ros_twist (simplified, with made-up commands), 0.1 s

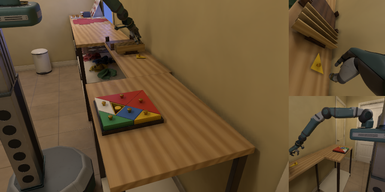R 742 273 125, 28 -28 -92, 62 79 -5, 16, tips 15 25 124, 15 69 125, 6 43 74. Base. Camera 254 -1203 532, 30 82 -48, 94 -34 -1

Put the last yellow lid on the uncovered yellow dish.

twist: {linear: {x: 0.026, y: 0.054, z: -0.001}, angular: {x: -0.08, y: -0.01, z: 0.09}}
gripper: {position: 0.016}
thumb: {thumb_x: 0.000, thumb_y: 0.000, thumb_z: 0.000}
index: {index_x: 0.000, index_y: 0.000, index_z: 0.000}
middle: {middle_x: 0.000, middle_y: 0.000, middle_z: 0.000}
cmd_vel: {linear: {x: 0.000, y: 0.000}, angular: {z: 0.00}}
